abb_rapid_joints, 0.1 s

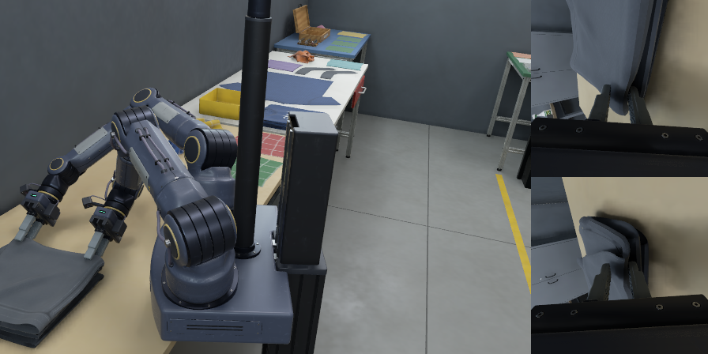R joints 52 71 45 88 -9 33 -8, 549 -168 856, 28 78 -56, -20 -52 -83, 24. L joints -60 92 -1 67 -44 90 67, 351 -97 856, 28 78 -56, -19 -53 -83, 24. Torso joints 579. Base. Camera 22 1027 1633, -8 -90 -42, -100 5 8
T_ROB_R: MoveAbsJ [51.9,70.8,45.2,87.5,-8.7,32.5,-7.9], vmax, fine, tool0;
T_ROB_R: g_MoveTo 24.1;
T_ROB_L: MoveAbsJ [-60.5,91.7,-1.0,66.8,-44.0,89.6,67.1], vmax, fine, tool0;
T_ROB_L: g_MoveTo 23.9;
Set_torso [579.3];
Set_base [0.0,0.0,0.0];

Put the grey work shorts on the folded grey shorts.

T_ROB_R: MoveAbsJ [52.1,70.5,45.3,87.6,-8.6,32.8,-8.0], vmax, fine, tool0;
T_ROB_L: MoveAbsJ [-60.6,91.8,-0.9,66.3,-43.9,89.8,66.9], vmax, fine, tool0;
T_ROB_L: g_MoveTo 24.2;
Set_base [0.0,0.1,0.0];
